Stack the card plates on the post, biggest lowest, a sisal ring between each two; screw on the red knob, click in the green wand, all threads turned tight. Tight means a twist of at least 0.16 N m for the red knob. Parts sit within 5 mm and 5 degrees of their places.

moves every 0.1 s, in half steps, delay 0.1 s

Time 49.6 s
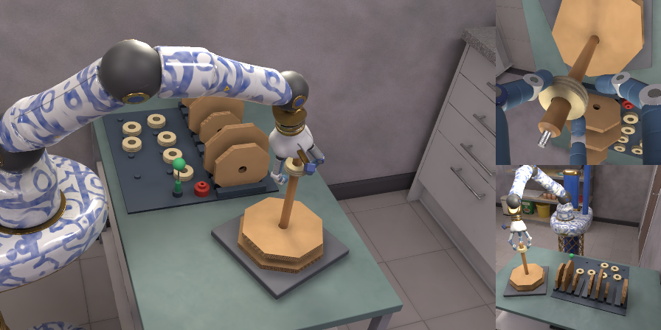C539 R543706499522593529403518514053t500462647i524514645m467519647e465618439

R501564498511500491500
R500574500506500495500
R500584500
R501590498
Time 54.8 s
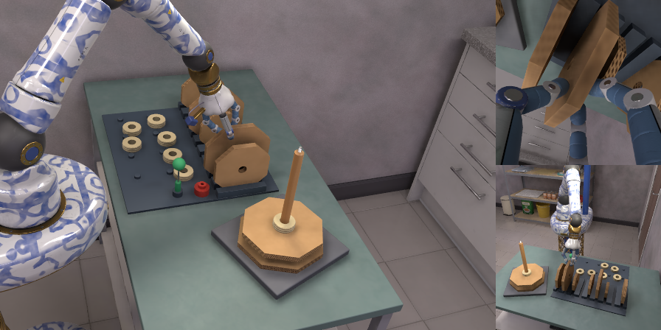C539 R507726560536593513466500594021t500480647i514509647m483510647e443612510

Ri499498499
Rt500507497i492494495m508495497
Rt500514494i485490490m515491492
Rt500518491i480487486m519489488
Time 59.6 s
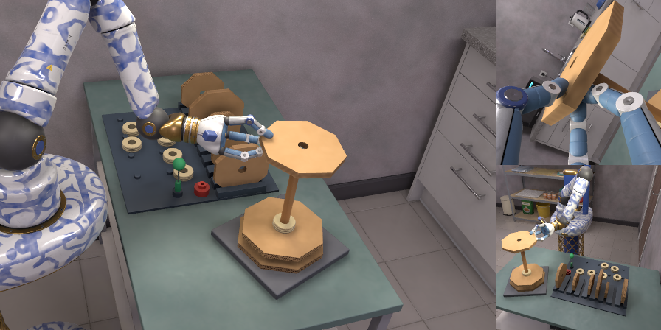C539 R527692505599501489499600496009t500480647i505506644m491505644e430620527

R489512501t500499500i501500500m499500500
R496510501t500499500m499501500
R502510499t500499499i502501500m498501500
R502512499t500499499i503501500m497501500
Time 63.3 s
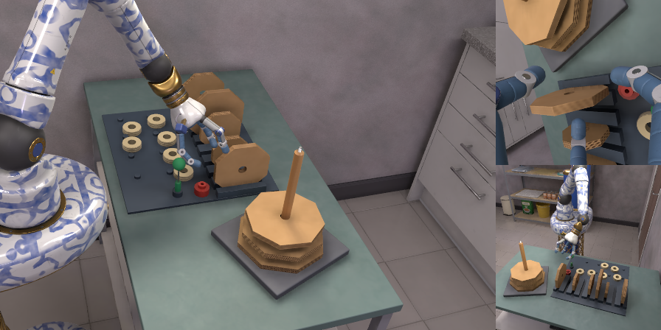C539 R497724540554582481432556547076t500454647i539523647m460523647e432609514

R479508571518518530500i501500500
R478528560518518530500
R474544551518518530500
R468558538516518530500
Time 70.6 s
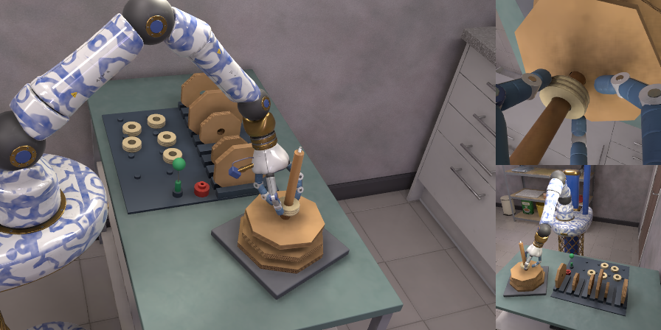C539 R543735506537589472516523596055t500460646i524514644m467520647e464623502

Rt500494500i508504501m495502500
R500500500t500493500i513507502m494503500
Rt500496500i512507502
Ri508505501
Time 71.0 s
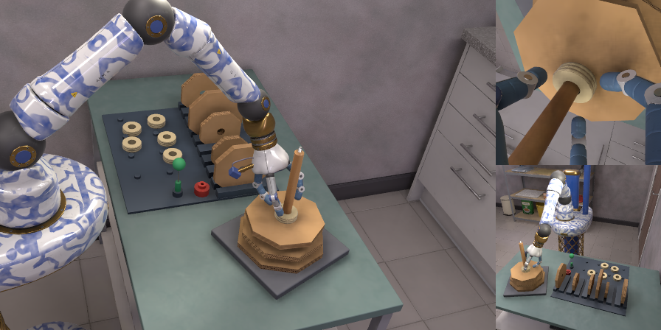C539 R543735506537589473516523596070t500454646i534519646m462522647e464623502

R498496501
R484486512i502501500
R465474525501498498500t500503500i498499500m503498499
R447464543504492495500t500508500i492496500m508495499
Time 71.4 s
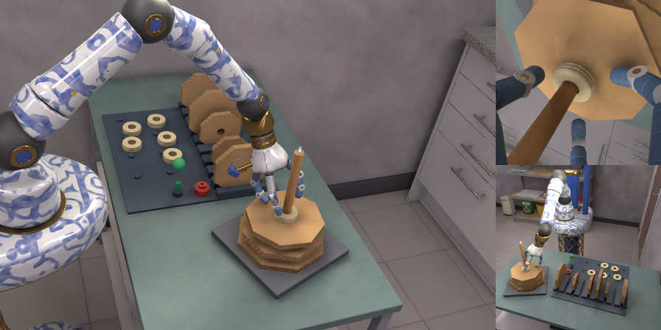C539 R540732508537589473516523596076t500453646i539522646m460523647e461620503

R435458556504488493500t500512500i490494500m510494500
R430462565507486492500t500512500i490494500m510494500
R428470572507484492500t500512500i491495500m510494500
R431478575507486492500t500503499i496498499m504497499
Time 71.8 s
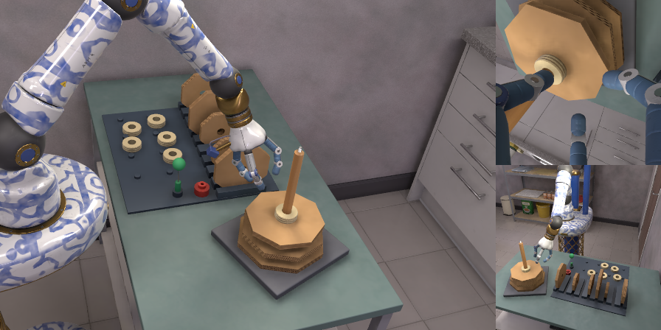C539 R526724521545587481507518598051t500467647i529517646m471517646e446611506

R433482578507486492500t500501500i499500500m501500500
R433486582507484492500t500501500i500500501m500500501
R437490585507484490500t500505499i496497499m505497499e438496533
R440496586507486490500t500501500i499499500m501499500e439504536
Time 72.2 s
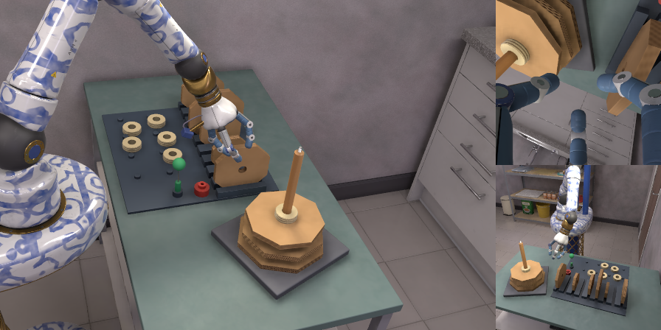C539 R510720539553585491497512599044t500470646i526515646m474515647e432608512

R442498589507486492500t500501500i498499499m502499499e446508534
R446500588507486492500t500503500i495497499m505497499
R450502589507484490500t500500501i500500501m501500500
R451506594507484490500t500503499i496498499m505497499
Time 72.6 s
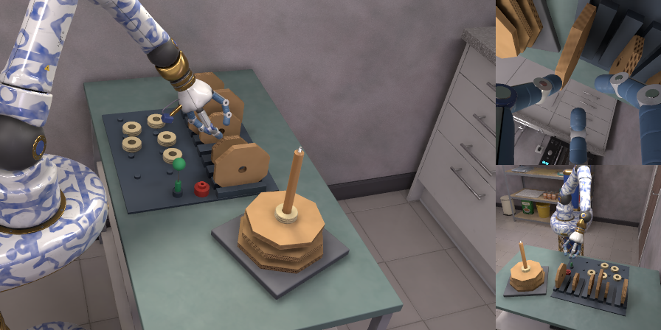C539 R498720558559581502487507599035t500474646i522513645m478512646e420611520

R453508594509486492500t500499500i502501501m497502501
R457510594509486492500
R459512594507484492500t500498501
R458514596507484492500
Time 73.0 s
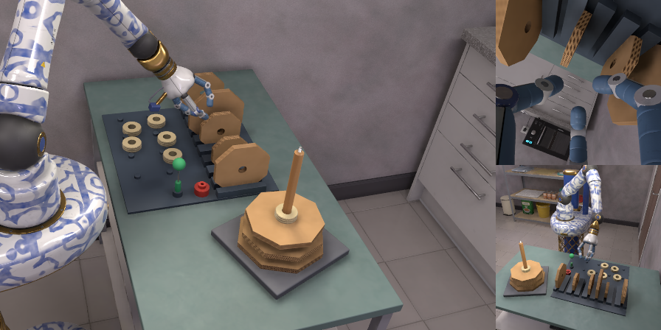C539 R487722579563576513476503597037t500473646i523513646m477513646e411617528

R462514593507486492500
R471512577507490492500
R478510558506492495500
R486504531
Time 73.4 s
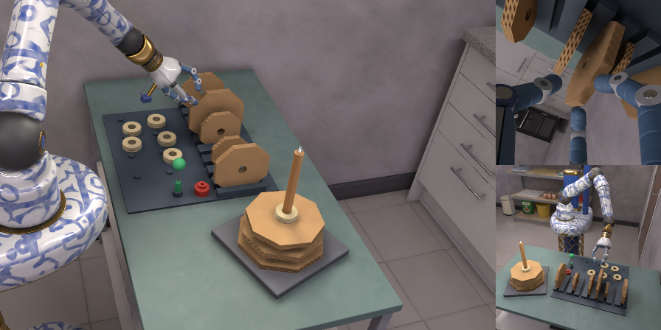C539 R479725598566572522467501595039t500472647i524514646m476514646e406625534

R498500508501498498500
hold
hold
R511510503502500501500
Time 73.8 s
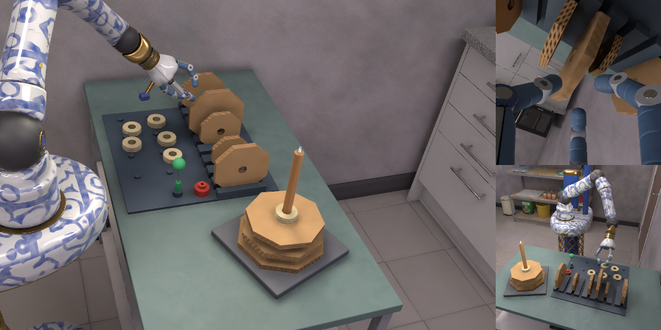C539 R478725601567571524466500594039t500472647i524514646m476514646e406626535

R523522507t500503500i498499500m502499500
R529528509t500505500i496498500m504498500
R529528509t500505500
R525524508t500505500i496498500m504498500
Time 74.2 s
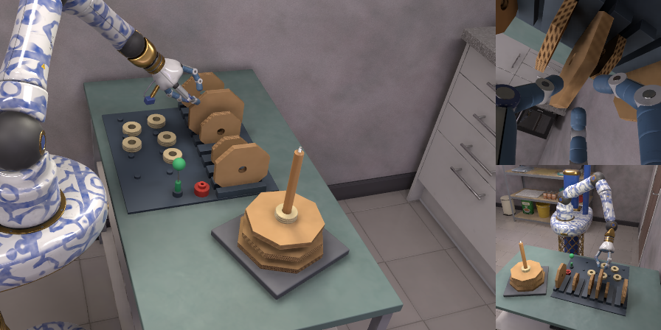C539 R483730603566571524466500594033t500476647i521512646m478513646e409632538

R519520506t500505500i496498500m504497500
R511512503t500505500i496498500m504497500
R504502501t500505500i496497500m504497500
Rt500500499i496497500m504497500
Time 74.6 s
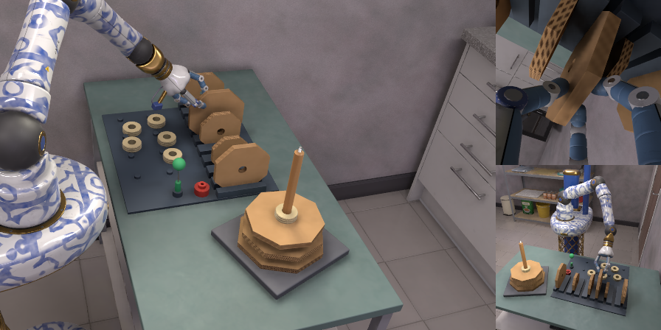C539 R487733604566571524466500594023t500482647i517510647m482510647e411634540

Rt500504498i496497498m504498498
Rt500510495i489493494m511494494
Rt500517493i484490490m516490490
Rt500517492i484489490m515489490
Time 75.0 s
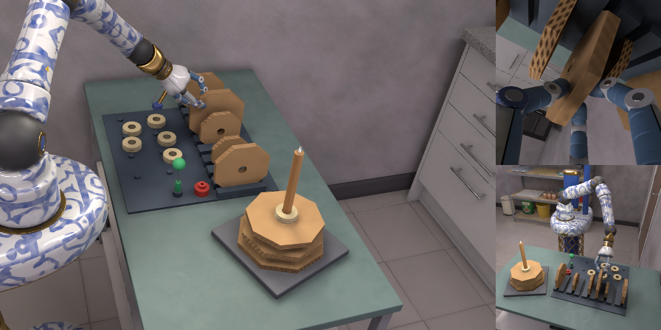C539 R487734604566571524466500594016t500483646i512509645m488509645e411634540

Rt500517491i488488491m511488492
Ri492488494m508488494
Rt500516492i493488494m506488494
Ri494487494m506487494
hold
R500496500
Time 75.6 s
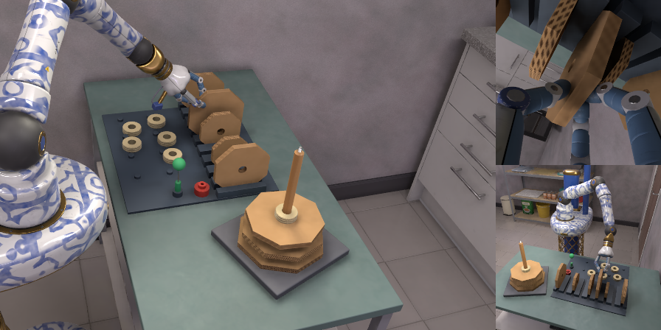C539 R487733604566571524466500594011t500483646i508508644m492508643e411634540

R500476500t500517491i494486493m505486494
R500450500
R499426502492500498500i495486494
R498412506485500495500t500518491i496487494m504486494
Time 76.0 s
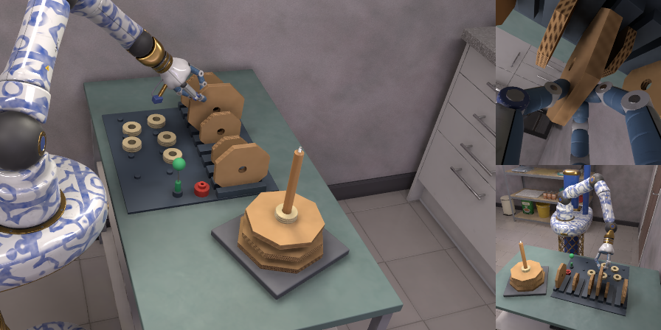C539 R486721604567571521466504594011t500482646i508507643m491507643e413628536

R498402512480500492500
R499398510474500490500i497487495m503487495
R505404497470500489500
R517414480469500486500
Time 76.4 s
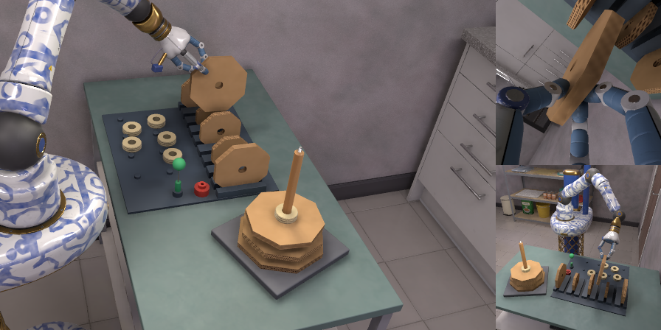C539 R487702605572569510466522592011t500482647i508507643m491507643e416622531

R522426461467500486500t500519490i499486495m502486495
R526436447467500486500
R531444438467500486500
R533452433465500485500
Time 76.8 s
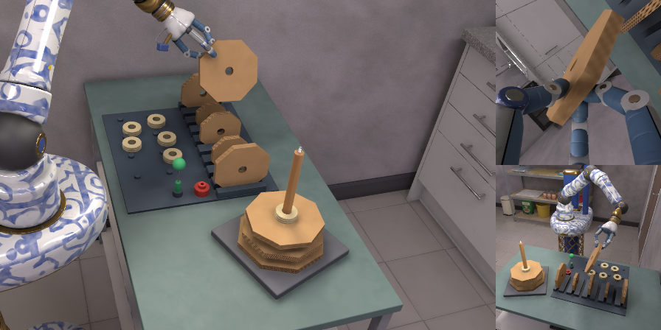C539 R493687594579561494470548582011t500482647i508507643m491507643e416618528

R534456429465500485500t500520490i500486496m501486496
R535458425467500484500
R534464421467500486500
R535466419467502486500
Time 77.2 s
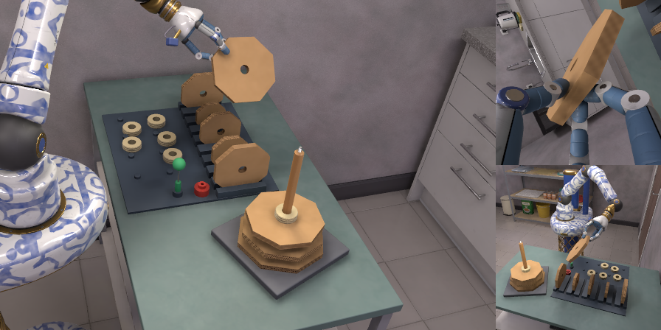C539 R502677575586547479477573565011t500482647i508507643m491507644e416613523

R537472419465502485500
R536476417465500485500
R536480415467500486500
R537484411467500486500
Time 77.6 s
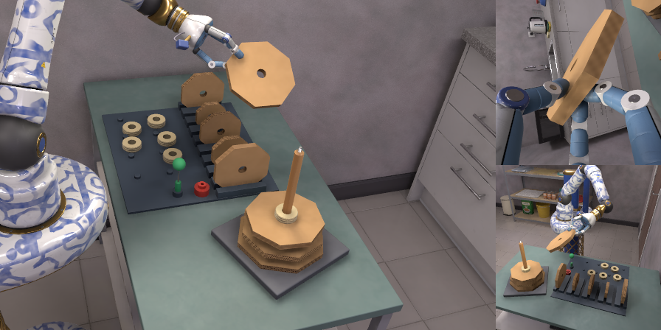C539 R510672558590532470485587547011t500482647i508507643m491507644e416609519

R537490411467500486500t500521489
R537496411467500486500
R538506407467502486500e503510511
R538518407467502486500
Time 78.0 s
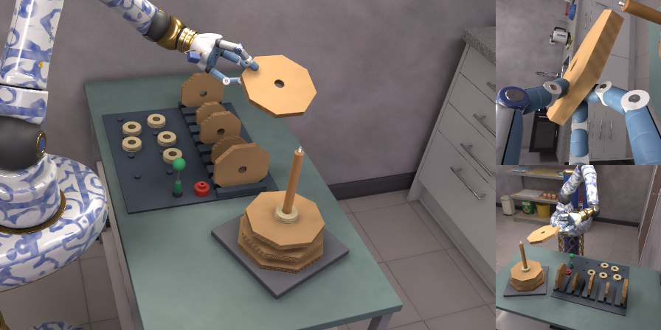C539 R520671535593511464496598520011t500482647i508507643m491507644e416609519

R535530410469500486500
R534542416470500489500
R526544435478500491500
R516540453485500493500
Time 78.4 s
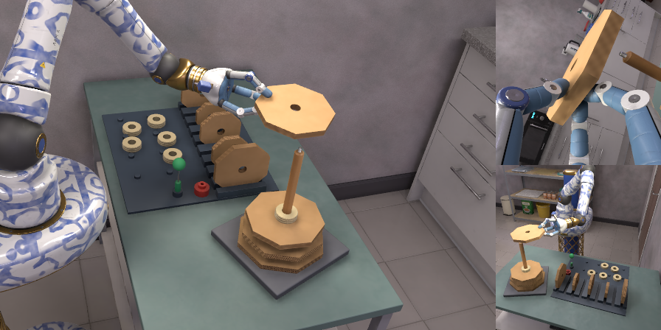C539 R527678521593497464504600502011t500482647i508507643m491507644e421617526

R508522475
R502506492
hold
hold
R507510485501500504500
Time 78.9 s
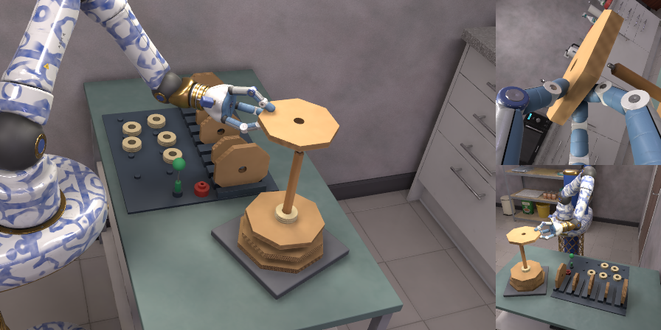C539 R528681517593495464505600499011t500482647i508507643m491507644e422620528

R511520470502500507500
R514524467502500507500
R514524469502500507500
R508526481
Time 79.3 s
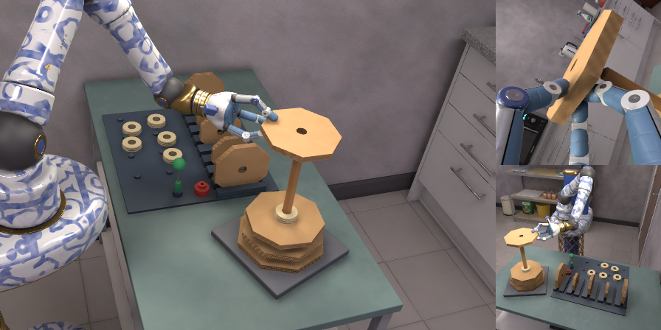C539 R531686511593500464500600500011t500482647i508507643m491507644e426620528

R502528492
R500526500
R498522501t500516492i498494498m503494498
R493516502t500506497i500497499m500497499
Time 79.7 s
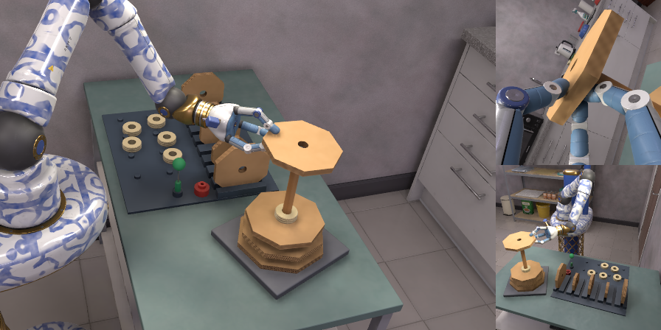C539 R531691510593500464500600500011t500482647i508507643m491507644e428624530

R491512503t500499500i501500500m499500500
R496510501t500498500i501500500
R502510501t500498500i502500500m498500500
R502512499t500498500i503501500m497501500
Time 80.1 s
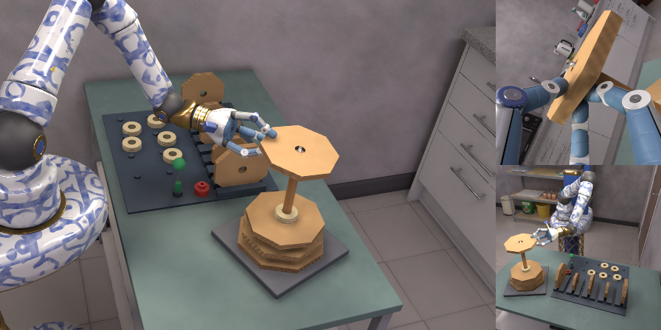C539 R530694510593500464500600500014t500479647i509508644m491508644e428626532

R501516498501500502500t500495500i507503501m492503501
R501532498504500507500t500492499i512505502m488505502
R501552498506500514500t500494499i511505502m489505502
R501566498507500519500i509503502m492504502
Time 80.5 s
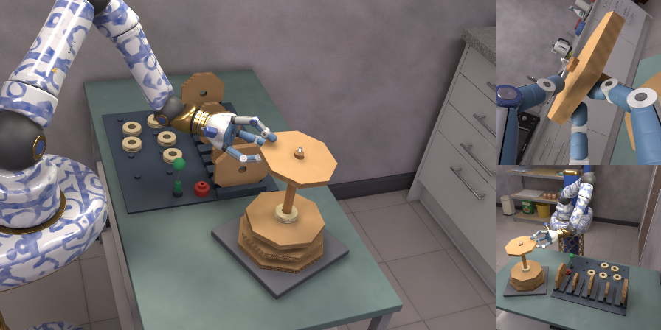C539 R530702510593507464494600503034t500471646i519512645m480512645e430629533

R503572497508500521500i505502501
R503576497510500524500
R502576499510500524500t500501500
R502576499510500522500m499500500
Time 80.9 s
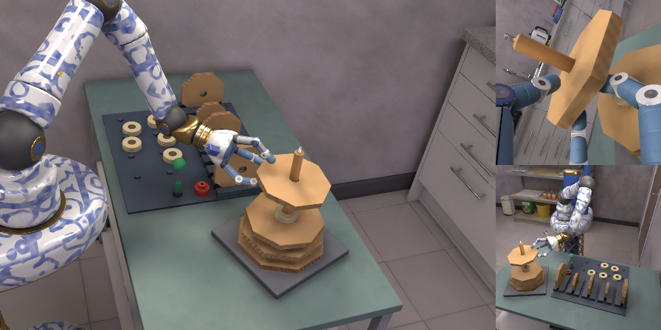C539 R531717510591522465480598508041t500471646i524514646m476514647e436633533

R501574496509500519500
R501564498507500512500
R500552500
R501528498501500502500
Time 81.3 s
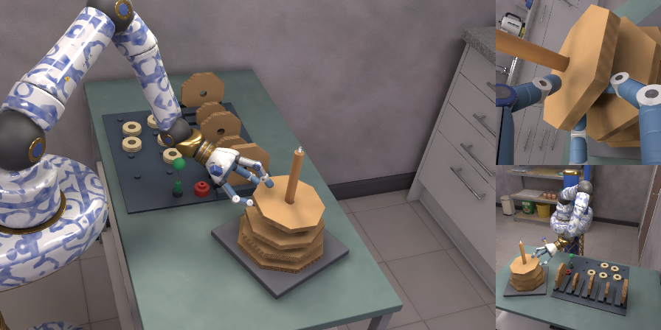C539 R531733509588533466469594513041t500472646i524514646m475515647e441640535

R500508500
hold
hold
hold
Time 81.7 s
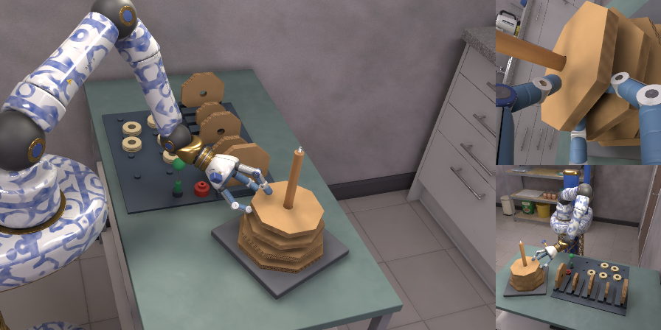C539 R531735509587534466468594513041t500472646i524514646m475515647e442640535

R479496508
R455494518
R444490527505502506500
R443488531509506513500
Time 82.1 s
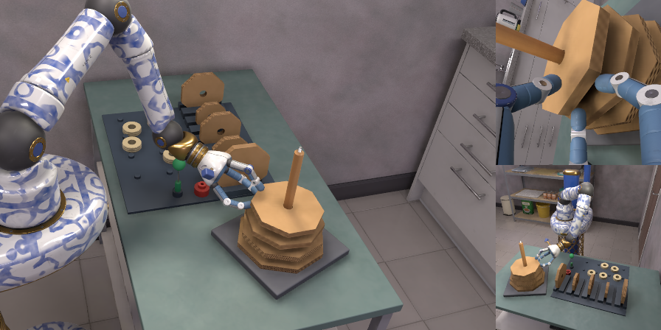C539 R521733514586538466466593516041t500472646i524514646m475515647e437637535

R440478540515510521500
R436468552519514527500t500496500i503502500m497501500
R440462561522514530500t500491500i508504500m492504500
R444462567522514530500t500486500i512507500m488507500
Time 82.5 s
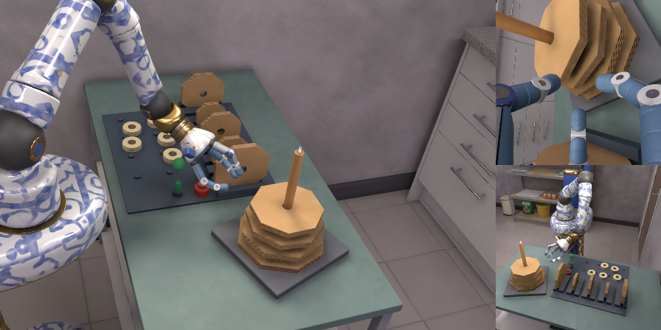C539 R509728523575556465452583529048t500468646i527516646m473516647e432620526

R447464572522514530500t500486500i513507500m487508500
R448470574522514530500m491505500
R452480575522514530500
R454492578522514530500
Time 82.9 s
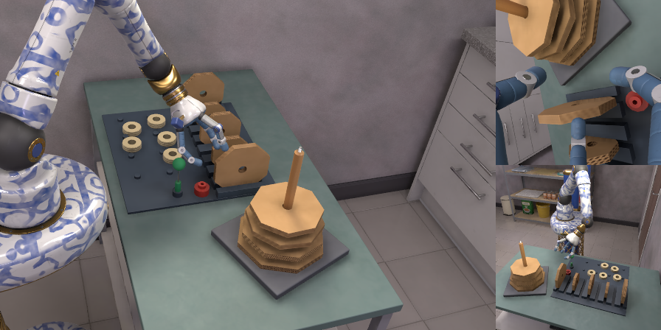C539 R496723539557576469440565547075t500454646i539523646m461523647e432612517

R454508576522514530500
R455522574522514530500
R456536570523512528500
R454550568523512528500
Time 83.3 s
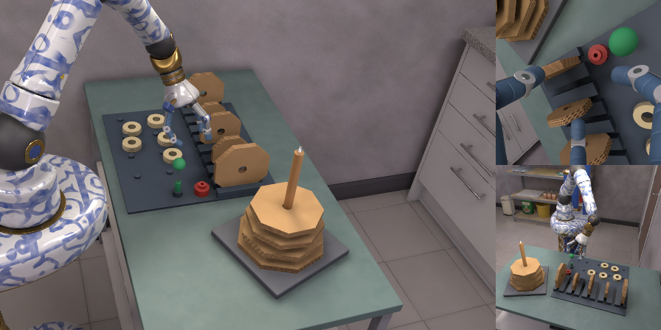C539 R485728555537590477434543562076t500454646i540523646m460523647e437614517

R454560563522514530500
R453568559524514530500
R452572555524514530500
R453570551523512528500
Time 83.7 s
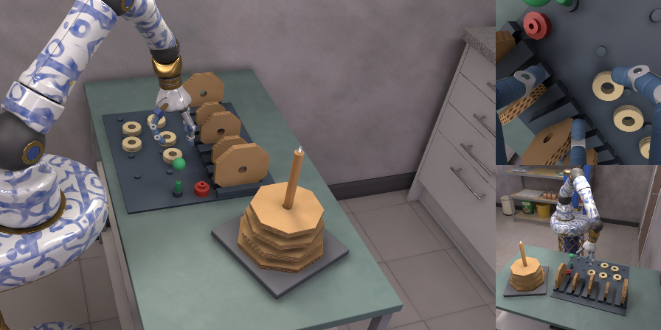C539 R473742568514598489434518573076t500454646i540523646m460523647e445623521

R462560543520510525500
R472544529515508519500
R485524514509506511500
R496508505505502504500
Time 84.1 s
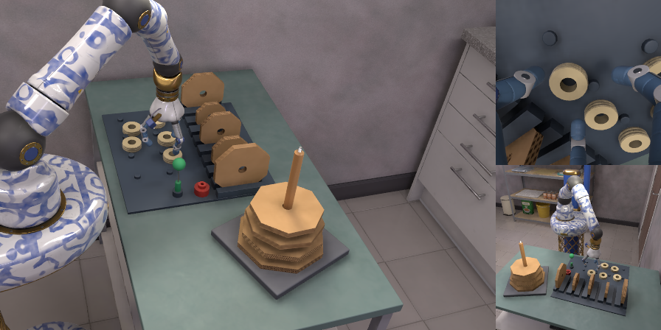C539 R466752575500600499438501578076t500454646i540523646m460523647e452630522

hold
hold
R498520499
R498540499t500503500i498499500m503499500
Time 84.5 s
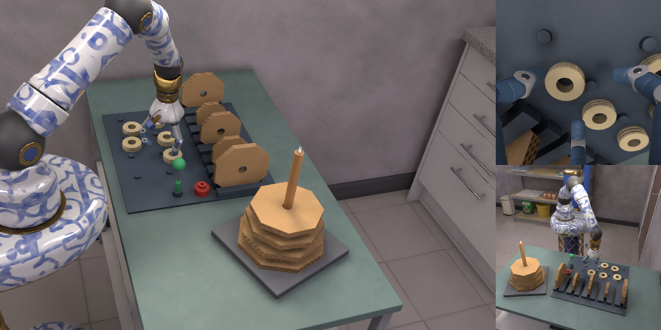C539 R466754575500600499438501578076t500454646i540523646m460523647e452631523

R500546500t500508500i493496500m507496500
R501540498t500501500i498499500m502499500
R500522500t500504500i493496499m506496499
Rt500504500i497498500m504498500
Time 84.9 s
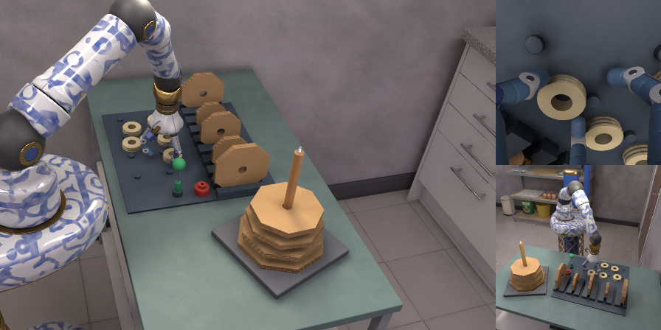C539 R466762575500600499438500578067t500458646i535520646m464520647e453637526

Ri496498500m504498500
Rt500500501i500500501m501500500
R500494500t500503500i496498500m505496499
R501472498500504500500t500506498i492496498m509494497
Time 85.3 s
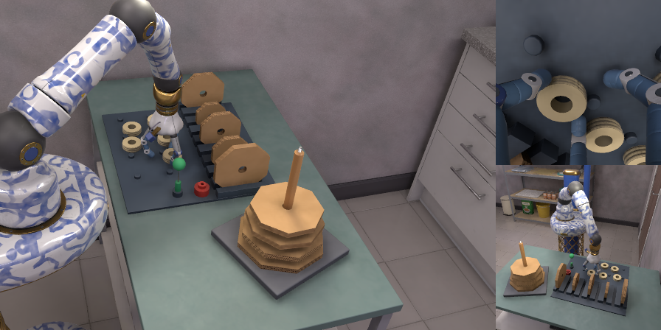C539 R466762575500600499438500578061t500460647i532519647m467520647e453636525

R504448493501508498500t500507498i493496498m508494498
R518428480499514498500t500509498i494496498m508493498
R536418469499518498500m507492498
R548418460499520498500
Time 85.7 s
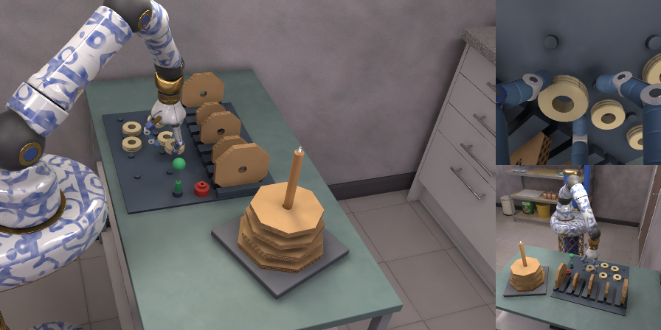C539 R471745570502600499447502585052t500462646i524514644m470520646e451625519

R552422453499518498500t500507499m506491498
R557428450499516498500
R559430449498516499500
R559430449498516499500
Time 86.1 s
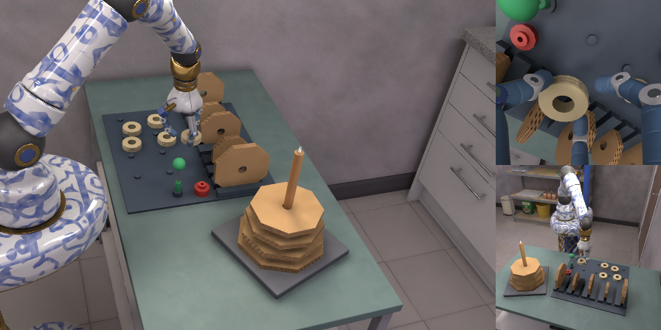C539 R483731561503600499458502591052t500462647i524513644m470520646e452615507

R559432449497514497500m506490498
R559434449497514497500
R560434447499516498500
R562434448499516498500
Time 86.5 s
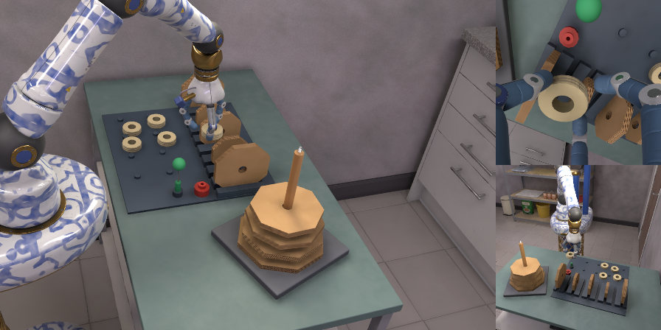C539 R496716550505600497469504595052t500462647i524513644m469520646e451609497

R562434448499514498500
R560436447499516498500
R560436445499516498500
R562436446499516498500
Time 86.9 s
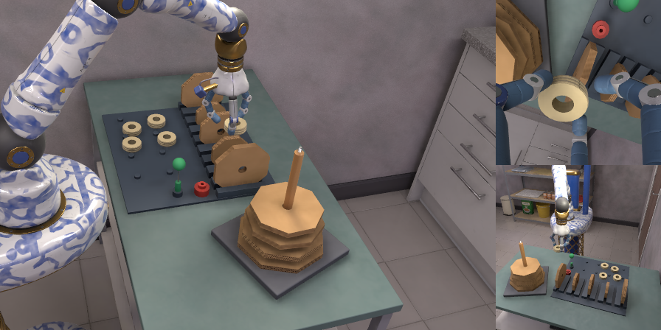C539 R510701539506600496480505598052t500462647i524513644m469520646e451606490

R564438446499516498500
R565442444499518498500m506490498
R565444442499518498500
R566448441499518496500
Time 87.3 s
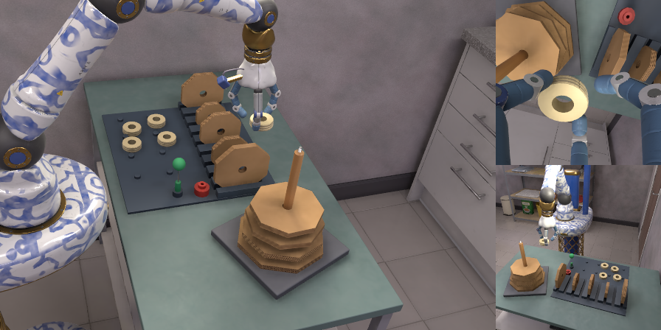C539 R525688527507600495494505600052t500462647i524513644m469519647e454607486

R569456437497518495500
R572470434497518497500
R572482434499518498500
R561492443499514498500
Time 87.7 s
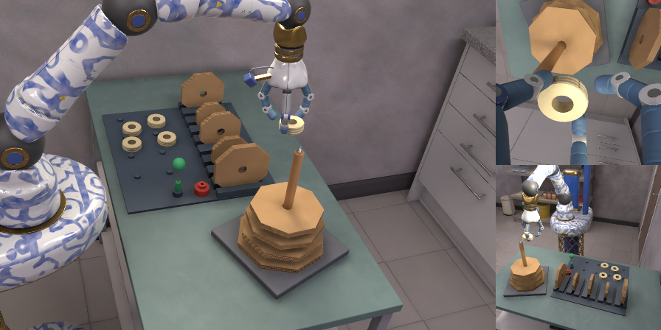C539 R541681513508599493508507599052t500462647i524513644m468519647e462612483

R544500457499508498500
R523502478499504498500
R508500494501502498500
hold
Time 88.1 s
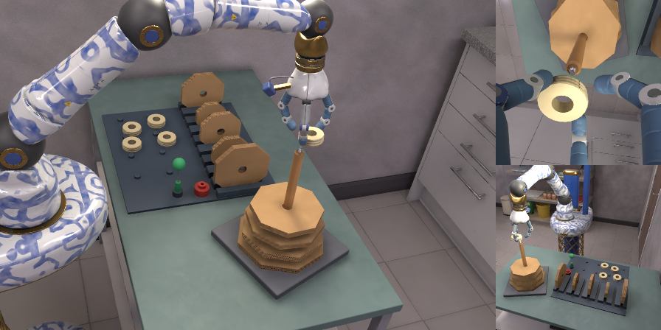C539 R547681507509599492512507599052t500462647i524513644m468519647e466615482

hold
R484512499
R468522496
R473528498
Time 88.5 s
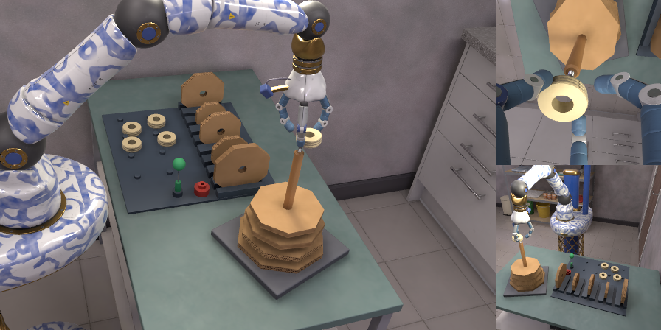C539 R543684507510599492512506599052t500462647i524513644m468519647e463612481

R492532500
R500534500
R500532500
R498530499499500498500
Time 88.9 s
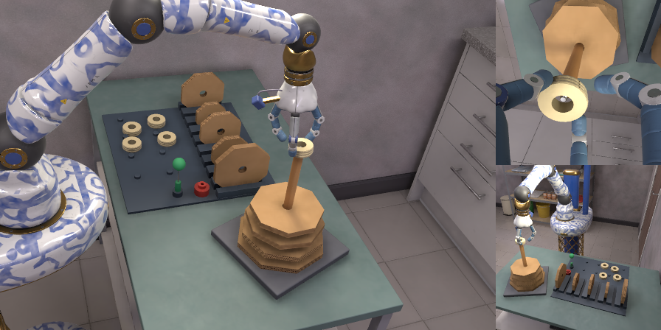C539 R543690507510599492512506599052t500462647i524513644m468519647e463612481

R500532500495500494500
R499538502489500486500
R498546501485500481500
R496550501480500475500
